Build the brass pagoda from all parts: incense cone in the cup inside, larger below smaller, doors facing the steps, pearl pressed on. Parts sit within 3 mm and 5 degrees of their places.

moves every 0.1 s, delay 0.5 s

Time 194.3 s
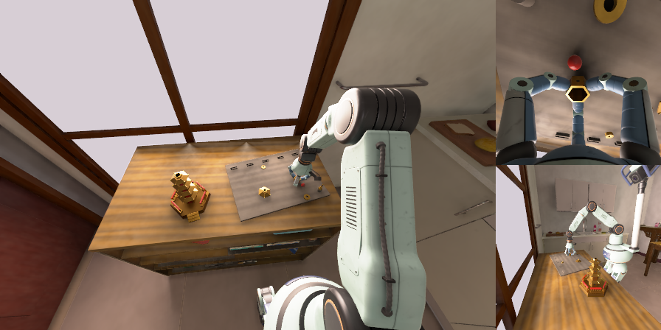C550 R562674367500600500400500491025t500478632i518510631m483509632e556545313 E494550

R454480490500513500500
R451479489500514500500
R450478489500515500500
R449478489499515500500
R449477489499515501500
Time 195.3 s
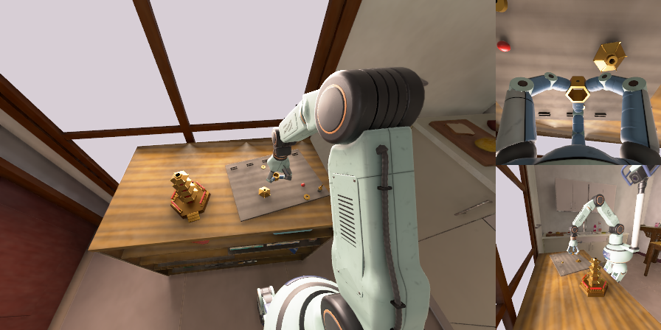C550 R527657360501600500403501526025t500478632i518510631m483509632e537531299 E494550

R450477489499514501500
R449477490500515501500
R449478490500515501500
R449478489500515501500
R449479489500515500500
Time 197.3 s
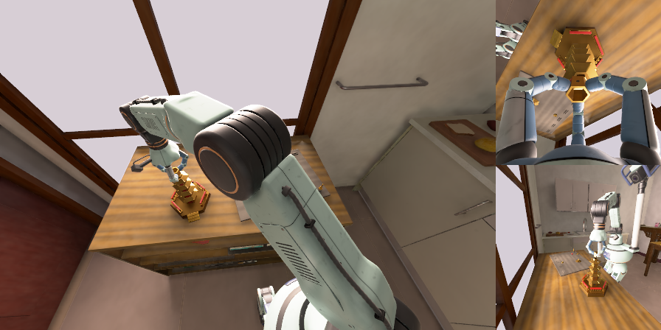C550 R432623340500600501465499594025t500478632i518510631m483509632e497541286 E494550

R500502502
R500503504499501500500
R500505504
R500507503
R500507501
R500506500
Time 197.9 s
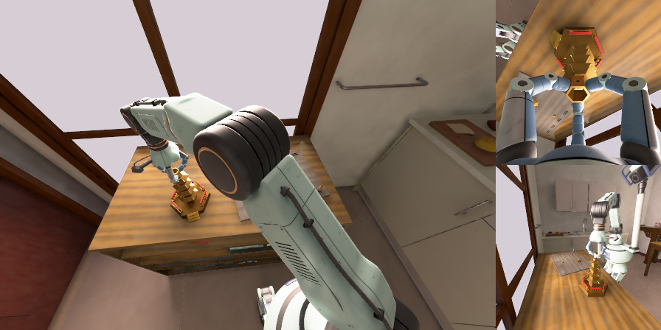C550 R432624341500600501465499594025t500478632i518510631m483509632e497541286 E494550

R500505500
R500504500
R500503500
Ri492495496m508495495
hold
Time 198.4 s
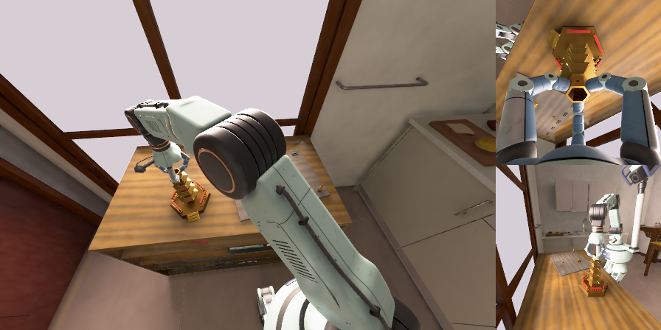C550 R432627342500600500466500594025t500478632i518510631m483509632e496543288 E494550

hold
Rt500503499i496498498m504497498
Rt500501500i499500500m501500500
R500500500t500498500i502501500m498501500
R500499500t500496500i504502500m497502500
R499495500t500496500m497502500
R500490500
R502487500m497502500
R506487501i501501501
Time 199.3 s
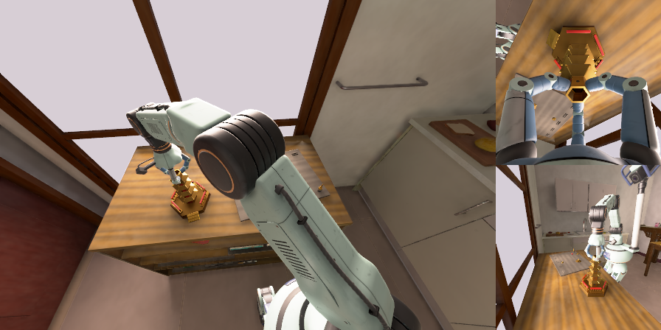C550 R432628342500600500466500594026t500478632i518510631m483510632e496543288 E494550

R515489502m498501501
R524492503500499500500t500500501i501501501
R532495503
R536499503500499500500
R538503504500499500500
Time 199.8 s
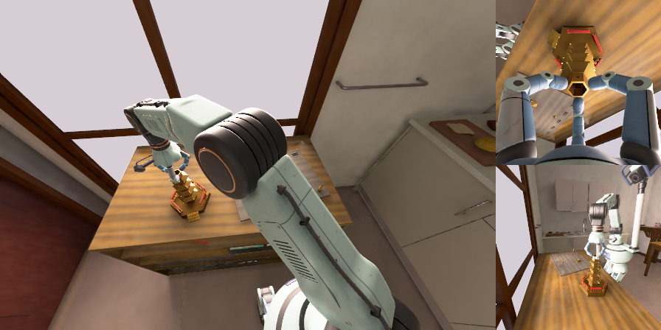C550 R433624342500600500466500594035t500474632i522512631m479512632e497541287 E494550

R537506504500499500500
R537510504500499500500
R537515504500498499500
R538519505
R538521505500499500500
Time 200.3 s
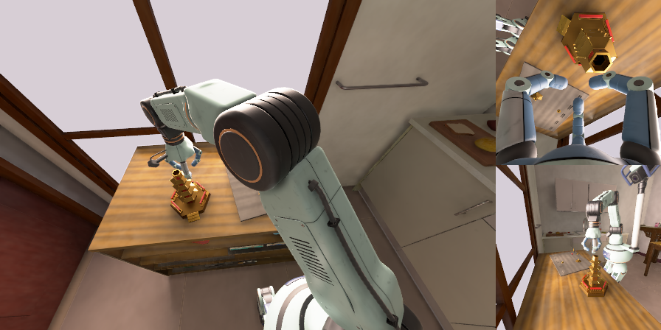C550 R448621344499600500465499594037t500474633i523513632m477513633e508532285 E494550

R538523504500499500500
R538524504
R537525504500499499500
R537526504500498499500
R537527504500498500500
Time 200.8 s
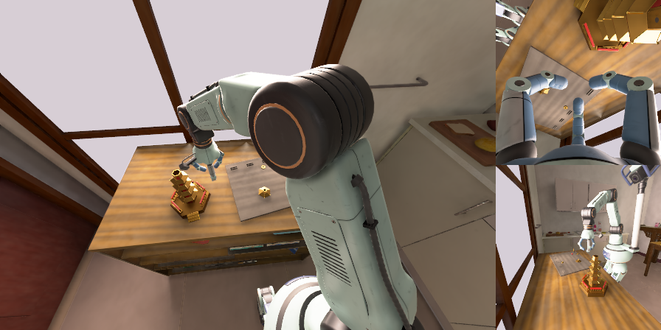C550 R468629346500600500462500593037t500474633i523513632m477513633e518527286 E494550

R538527504
R538526504500499500500
R537525504
R537525504500499499500
R537523503501498499500
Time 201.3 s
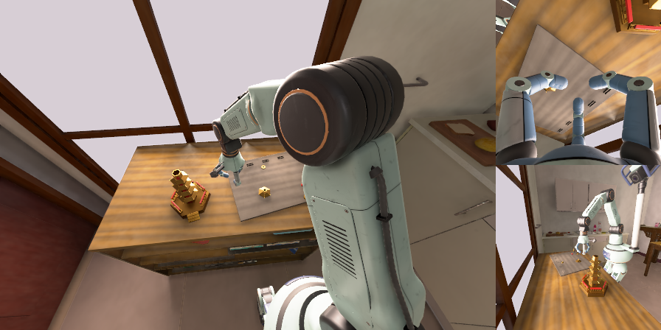C550 R489643348500600500460500592037t500474633i523513632m477513633e524527290 E494550

R533521503
R527519503
R518516502
R510512501
R504508500500499500500
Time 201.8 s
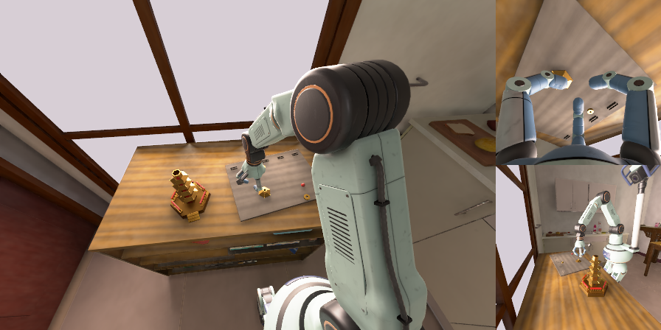C550 R509657350500600500458500591037t500474633i523513632m477513633e531530296 E494550

R501505500
R499503500
R499502500
hold
hold
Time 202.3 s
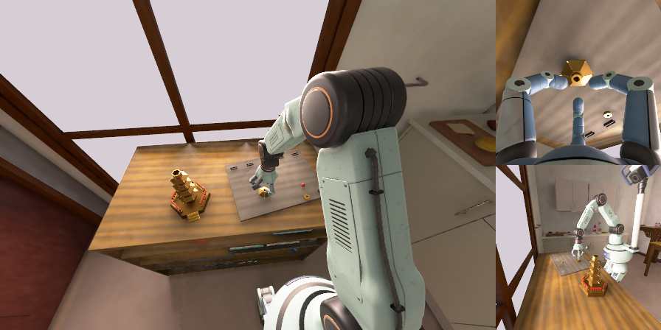C550 R520665351500600501457499590037t500474633i523513632m477513633e534533300 E494550

hold
R500505499t500505500i496498500m504498500
R500510498
R500513498t500502500i498499500m502499500
R500512498t500502499i497499499m503498498
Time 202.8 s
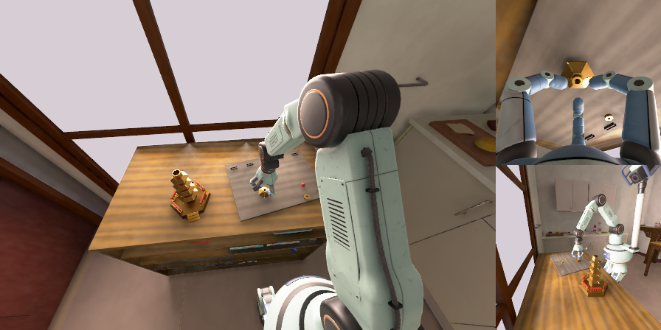C550 R520667351500600500456499590037t500474633i523513632m477513633e534534302 E494550

R500510499t500501500i498499500m501499500
R500507500t500501499i496498498m504498498
Rt500504497i493496496m507496496
R500501500t500501500i498499500m502499500
R500501500t500500501i502501502m498501502
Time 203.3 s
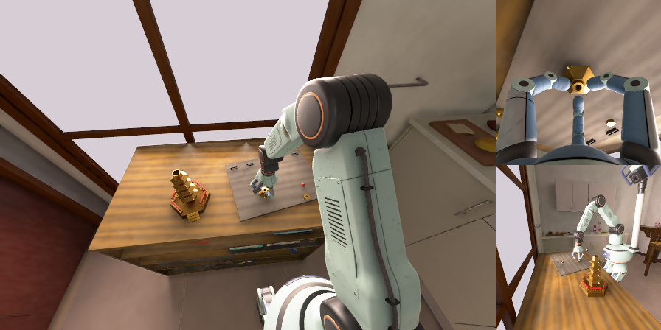C550 R520671350500600500456499590029t500478633i520511632m481511633e533537304 E494550

R500501500
Rt500503502i498499503m502499503
Rt500504501i497499501m503498501
hold
Rt500505500i495497500m505497500
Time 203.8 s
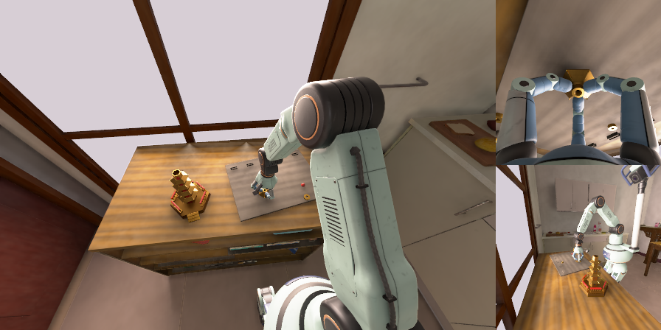C550 R520673350500600501456499590021t500480631i515509630m485509631e533538305 E494550

hold
Rt500504500m505497500
Rt500504500i495497499m506497499
Rt500499500i494497499m506497499
hold
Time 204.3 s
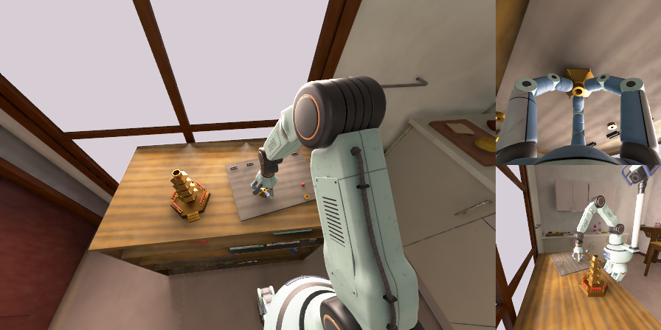C550 R520672350500600501456499590021t500482633i516509633m484509633e533537305 E494550

R500505499499500499500i499500499m506497499
hold
hold
Rm502500499
Rt500505497i492496495m507496495
Rt500509494i486493491m513493491
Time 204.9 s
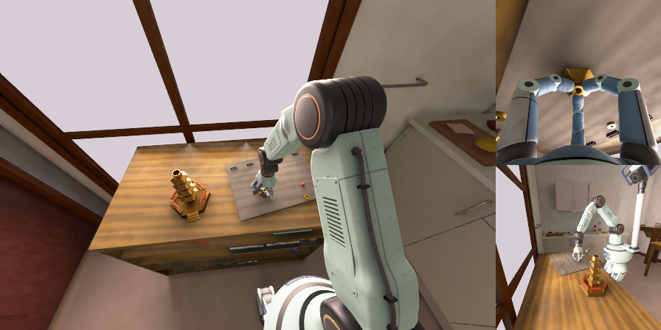C550 R520672351500600501456499590015t500483633i513507633m486507633e533537304 E494550

Rt500512493i483491488m516491488
R501502500t500511494i485491489
R501497500
R500491500m515491489
R497483500t500509494i486493490m513492490
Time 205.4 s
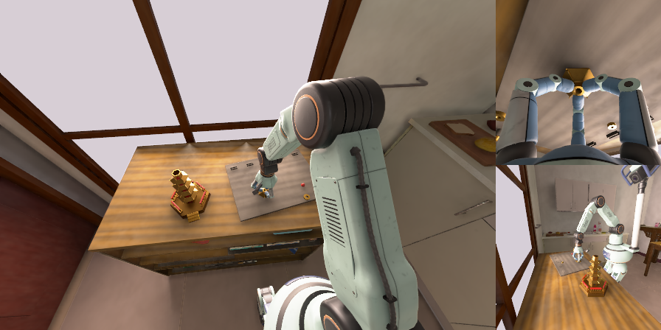C550 R520673350500600501456500590013t500485631i513507631m488506631e533538305 E494550

R492478499t500507496i489494493m511494493
R482474498t500508495i488494492m511493492
R471472497500501500500t500509494i487493490m513492490
R461471495t500510494i485492489m514492489
R456470495500502500500t500511493i485492488m515491488
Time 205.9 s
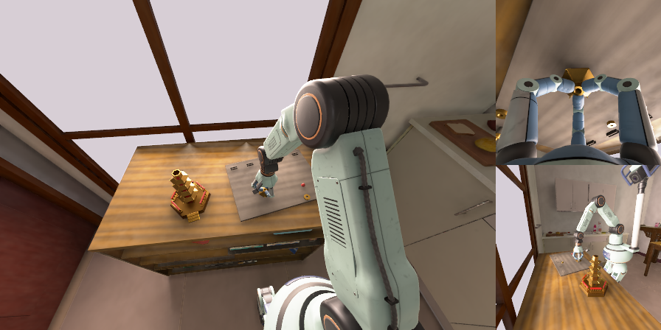C550 R519669350500600500456500590013t500485632i513507632m489506632e533535302 E494550

R453468495
R454468495500502501500
R454468495500502501500
R454468495
R454469495499501500500
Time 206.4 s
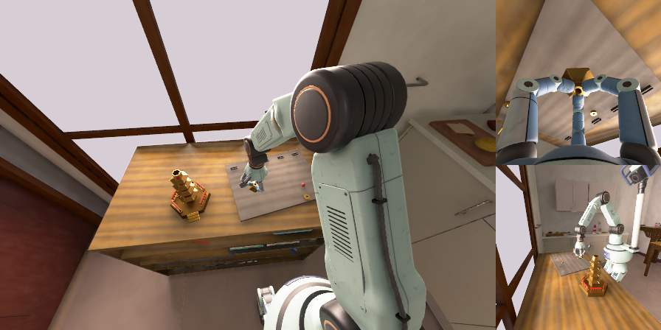C550 R503654348501600501458500591013t500485632i513507632m488506632e528529293 E494550

R454470495500502500500
R454470495500502501500
R454471495500502501500
R454474495
R453477495500502500500
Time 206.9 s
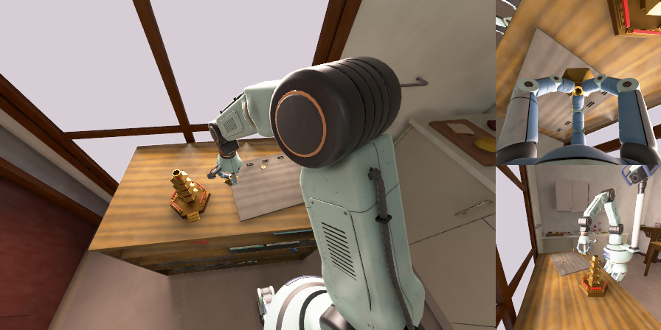C550 R478636346501600501461500592013t500485632i513507632m488506632e520527287 E494550

R454481495
R455484495500502501500
R460490495
R466496496500501501500
R477500498
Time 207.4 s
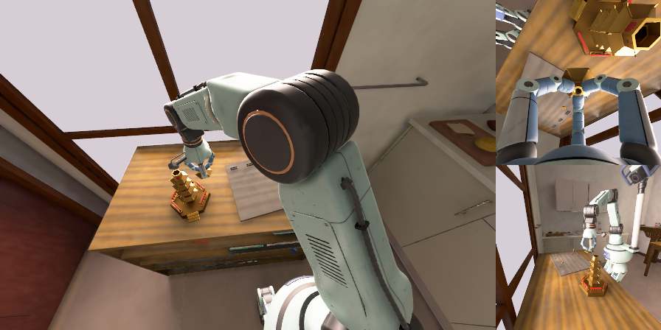C550 R453622343501600501464500593013t500485632i513507632m488506632e510530285 E494550

R489502499
R497502500
R500503500
R500503500
hold
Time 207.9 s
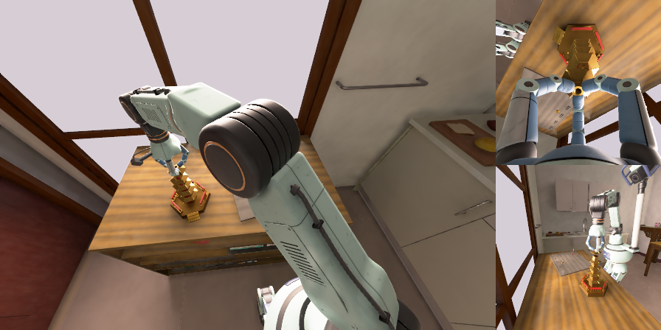C550 R433617341500600501466499594013t500485632i513507632m488506632e498539286 E494550

hold
hold
R501500501500501500500
R501501502
R500503503500502499500
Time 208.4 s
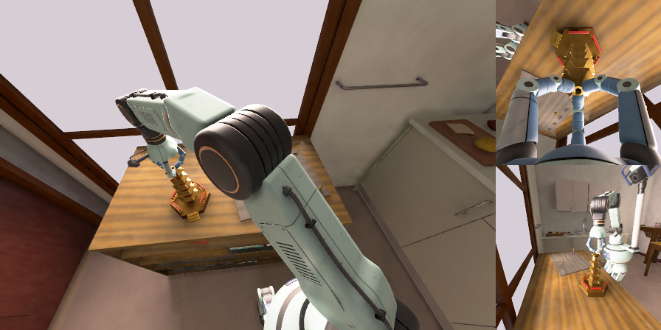C550 R432618341500600501466499594013t500485632i513507632m488506632e497540286 E494550

R500504503
R501504502
R501504501501501500500
R500504500
R500504500500500500500
R500503500
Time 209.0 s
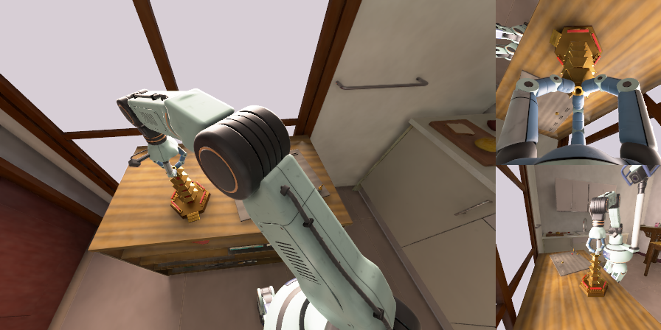C550 R432620342500600501469500595013t500485632i513507632m488506632e497541287 E494550

R500502500
hold
R500503500
hold
hold
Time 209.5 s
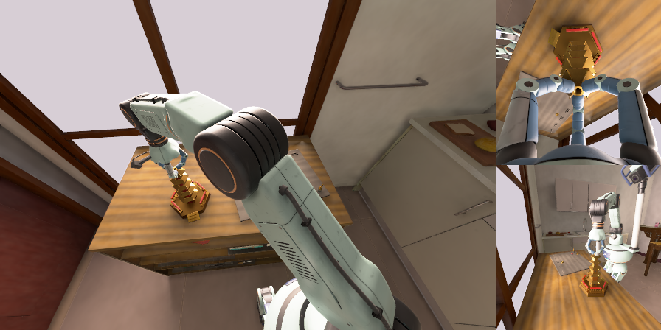C550 R432622343500600501469499595013t500485632i513507632m488506632e496542287 E494550

R500502500t500505497i492495495m508495495
R500501500t500501500i499500500m501500500
R500500500t500498500i502501500m498501500
R500498500t500496500i504502500m496502500
R501494500t500494500i505503500m494504500
R503490500t500495500m494503500
R510488501500499500500t500498500m496502500
R520489502
R534493503500498500500
R545498504500497500500
R552502504500497500500
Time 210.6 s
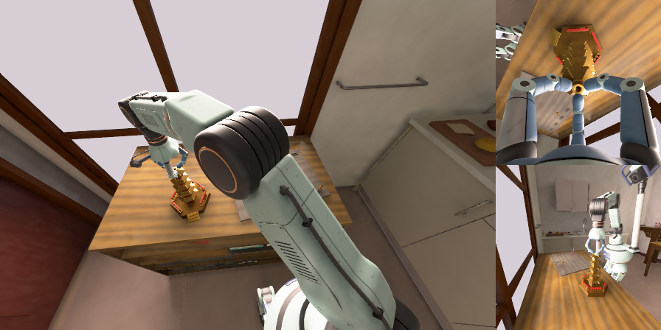C550 R433619342500600501469499595025t500479632i518510632m483510632e497541287 E494550

R553506504500497500500
R554509505500497499500
R554511505499497499500
R553513505499497500500
R553515504500497500500
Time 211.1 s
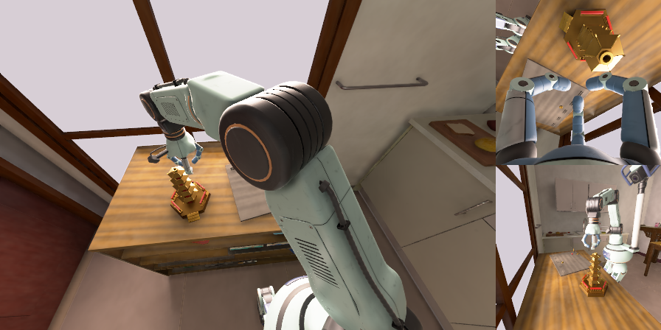C550 R452617344500600501465499594027t500479632i519510632m481510632e510530284 E494550

R554516504500497499500
R554517505500497499500
R553517505500497499500
R553518505500497499500
R554519504500497500500
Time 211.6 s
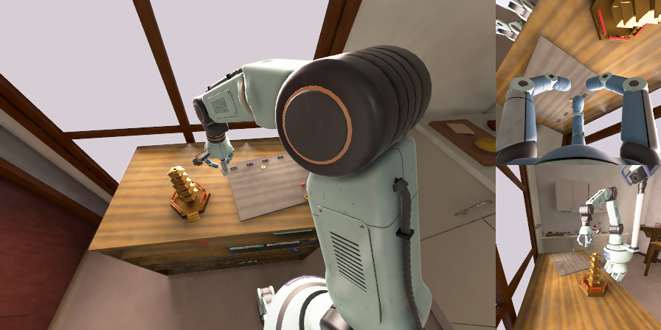C550 R481623346499600501460499592027t500479632i519510632m481510632e525522282 E494550

R554519504500497500500
R554518505500497499500
R553518505500497499500
R554519505500496499500
R553519504500497499500
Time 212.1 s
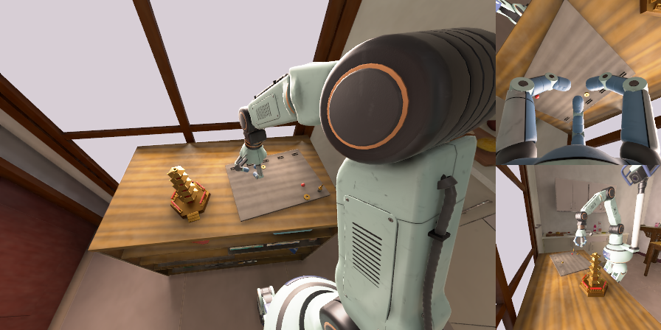C550 R510633348500600501455499589027t500479632i519510632m481510632e535519283 E494550

R553519504500497499500
R554519505500497499500
R553518505500497500500
R553517505500497500500
R553516504501497499500
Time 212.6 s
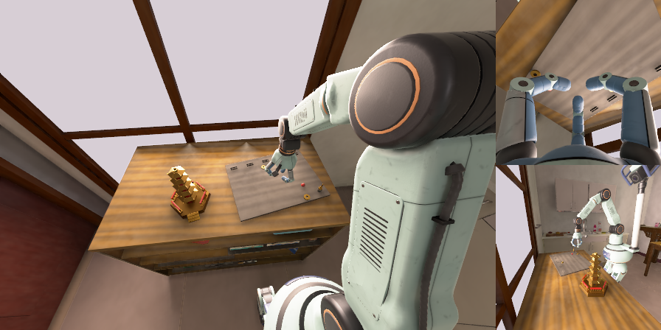C550 R539643351500600500449500586027t500479632i519510632m481510632e545521288 E494550

R552515504501497499500
R548514504500497499500
R540513504500498499500
R525510503500499499500
R513508501
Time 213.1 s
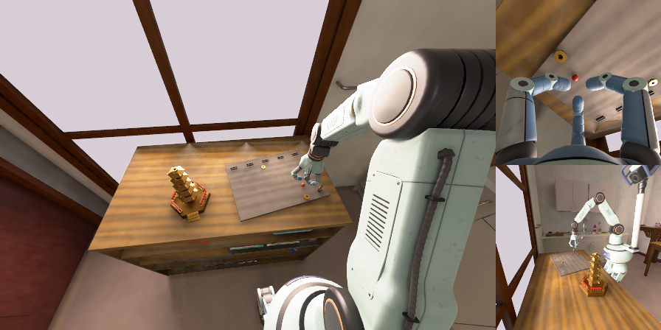C550 R569653353499600500444499583027t500479632i519510632m481510632e558527295 E494550

R505506500
R501504500
R500503500
R499502500500499500500
hold
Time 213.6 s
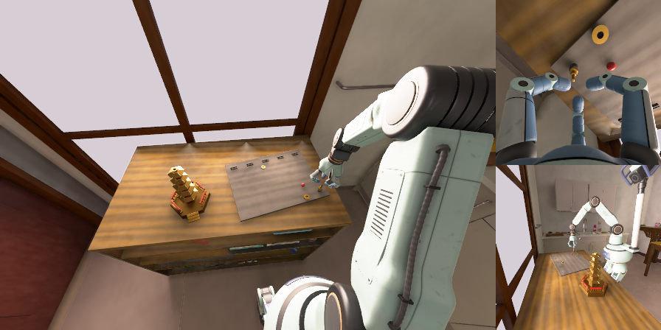C550 R587659354500600500441500581027t500479632i519510632m481510632e567532300 E494550

hold
hold
R501500499t500502500i498499499m502499499
R501502498t500506498i493496496m507496496
R502506496t500503500i497499499m503499499
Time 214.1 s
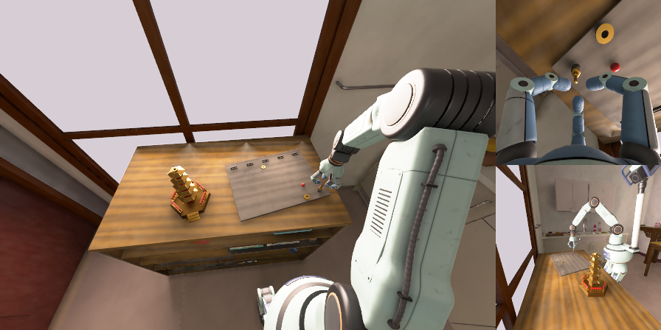C550 R587660354500600500441500580027t500479632i519510632m481510632e567533301 E494550

R502509495t500506497i492496496m508496496
R501510496t500500501i499500500m501500500
R500510499t500498501i502501502m498501502
R500511500
R500511500m497502503
R500509500
R500508500
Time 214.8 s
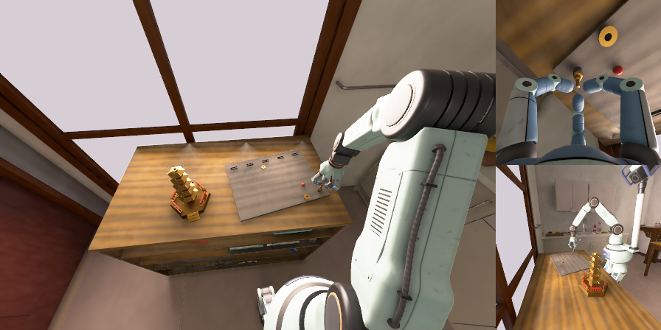C550 R588663353500600500441500581014t500484631i513507630m487507630e568534301 E494550

R500506500
R500504500
R500502500
hold
hold
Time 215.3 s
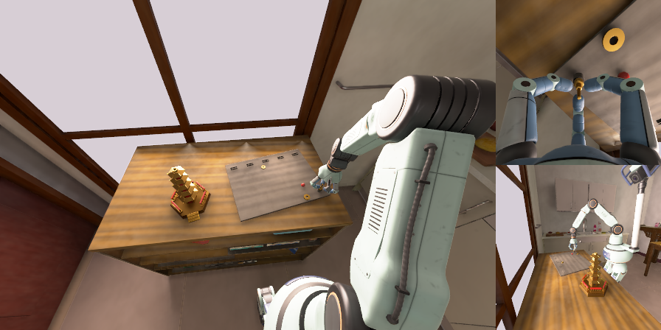C550 R588668353500600500441500581021t500482632i516509632m484509632e569537304 E494550

Rt500505501i496498501m504497500
hold
Rt500505500i496498500m505497500
Rt500505500i495497500m505497500
Rt500505500i495497500m505498500
Ri499500500m501500500
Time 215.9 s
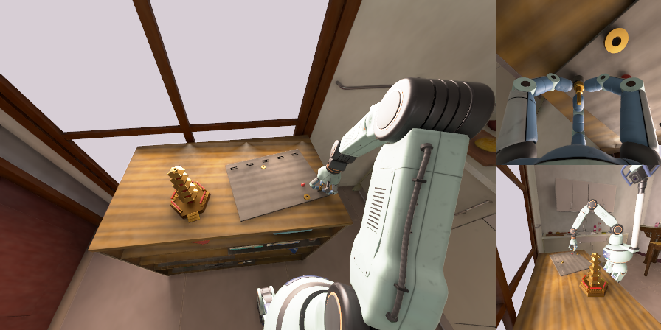C550 R588670353500600500441500580021t500482632i516509632m484509633e569538305 E494550

Rt500502498i496498496m504498496
Rt500503496i492495493m508495493
Rt500505495i489493491m511493491
R500496500m510494492
R500491500i490495492
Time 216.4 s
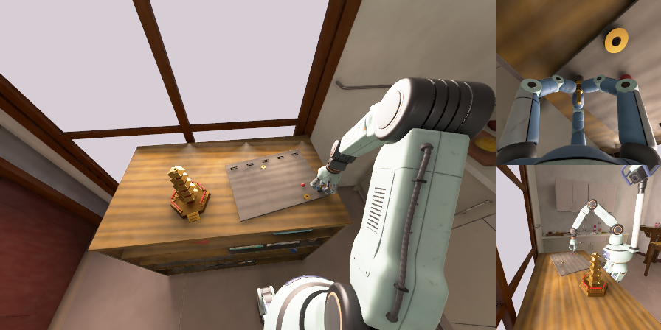C550 R588670353500600500441500580010t500488634i512507635m489507634e569538305 E494550

R497487499
R492485499
R480483498i492497494
R467482497i493497496m507496496
R456482496
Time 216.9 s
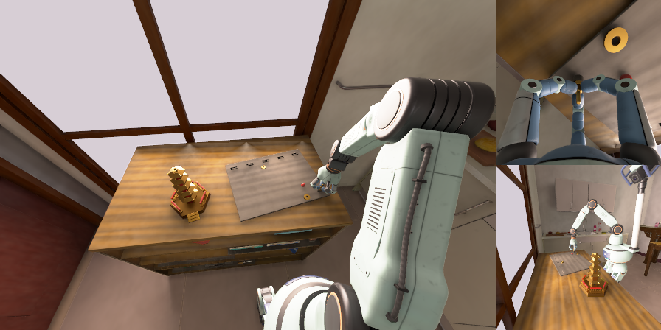C550 R588669353500600500441500580009t500489632i512506633m489506633e569537304 E494550

R450481496
R448481496
R448481496
R448480496
R448479495
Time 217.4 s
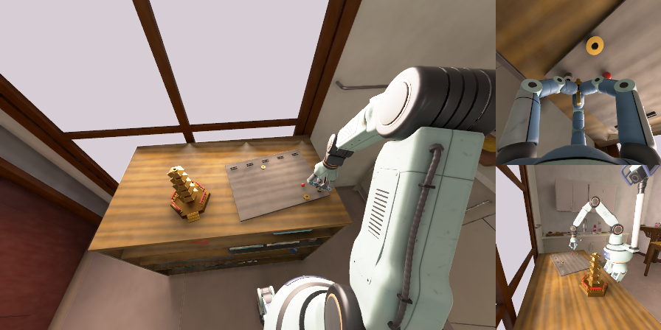C550 R579661352500600500441500580005t500490631i509505631m491505631e563531300 E494550

R448479495
R448480496
R449480496
R448479496
R448479496
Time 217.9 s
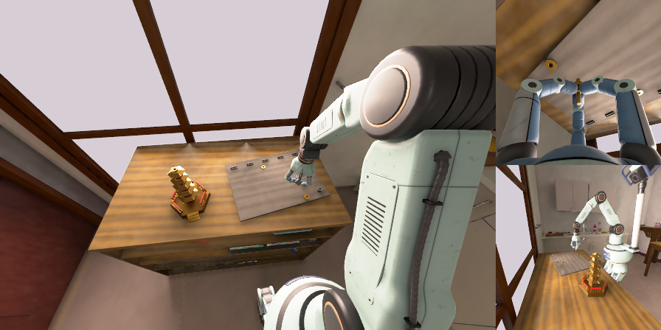C550 R551651350501600500441500580005t500490631i509506631m491505632e550524292 E494550

R448480496
R448480496
R448480496i494496495
R448480496
R448481496
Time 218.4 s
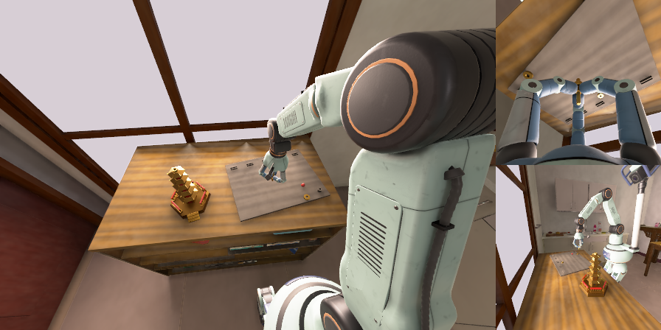C550 R520638347501600500441500581005t500490631i509506631m491505632e537519283 E494550

R448481496
R448481496
R448482496
R449484495
R448485495
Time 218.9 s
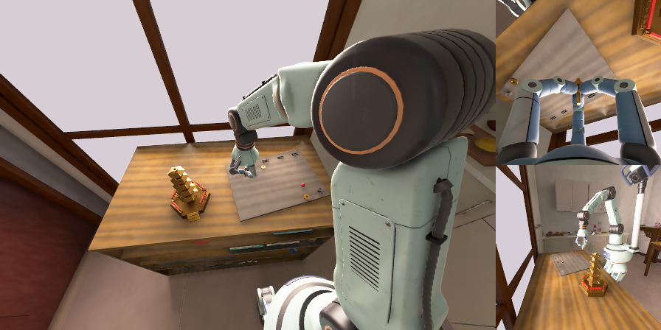C550 R492627345501600500441500581005t500490631i509505631m492505632e528520281 E494550

R448485496
R448487496500500500500
R450489496
R454491496
R462494497
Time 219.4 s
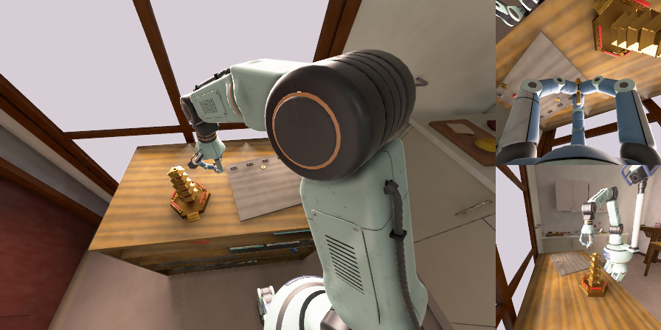C550 R464618343500600500441500581005t500490631i509505631m492505632e515525282 E494550

R475497498
R487498499i494496495m506495495
R496500500
R499502500
R500503500
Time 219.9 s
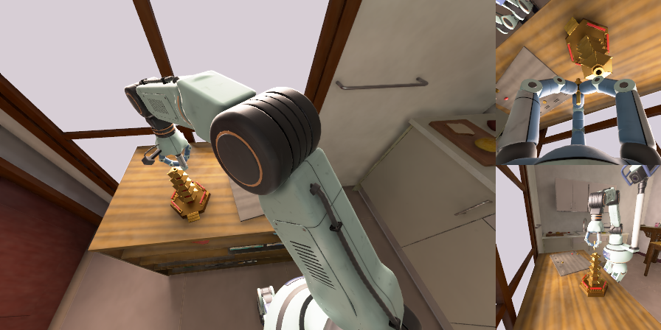C550 R437611341501600500441500581005t500490631i509505631m492505632e500537285 E494550

hold
hold
hold
R501501501
R501502502
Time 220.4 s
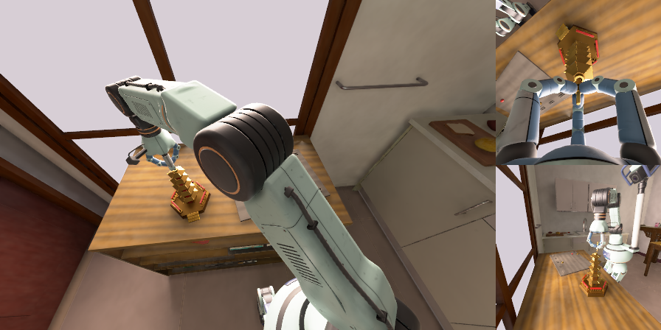C550 R432611340501600500441500581005t500489631i509505631m491504632e497539285 E494550

R500504504
R500506504
R501508503
R501508501
R500507500
R500506500
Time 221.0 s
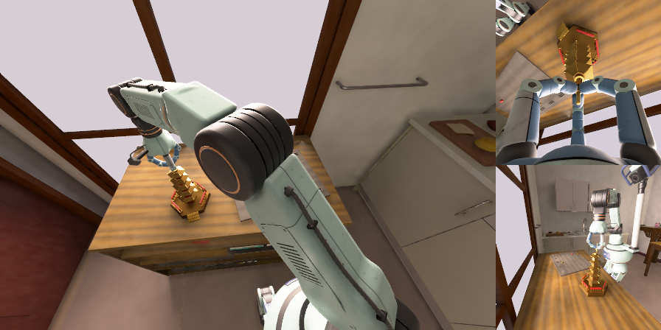C550 R432612341500600500441500581005t500489631i509505631m491504632e498539285 E494550

R500505500
R500504500
hold
hold
Rt500502498i497498498m503498498
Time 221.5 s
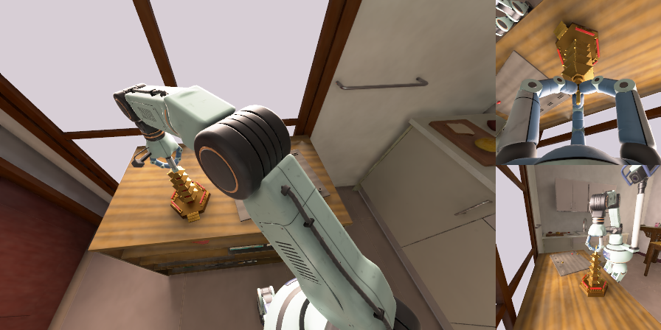C550 R432616342500600500441500581005t500489631i509505631m491504631e497541287 E494550

R500500500t500500501i499500500m501500500
R500499500t500498500i502501500m498501500
R500498500t500496500i504502500m496502500
R500494500t500489500i509506500m490506500
R500489500t500483501i514508501m485509501
R500486500t500487501i511507501m488507501
R500485500t500493501
R503485500t500499500
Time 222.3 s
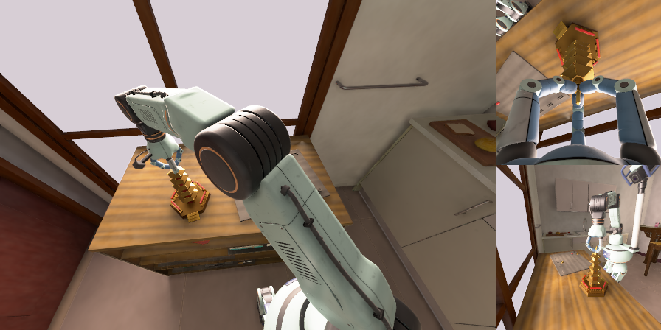C550 R432617342500600500441500581008t500488632i511506632m490505632e497541287 E494550

R508486500
R520489501
R532493501
R542498501
R548503501
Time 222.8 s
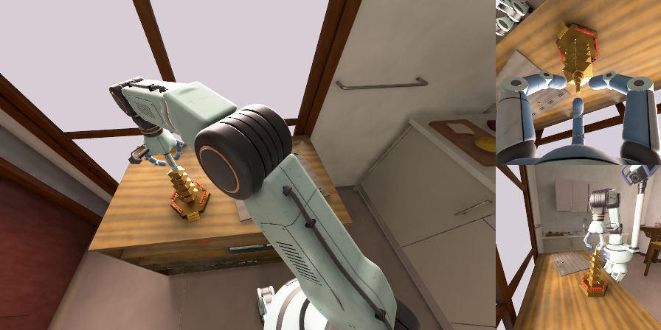C550 R432610342500600500441500581039t500472633i524514632m476513632e498540286 E494550

R549509501
R549513501
R549517501
R550520501
R549522501
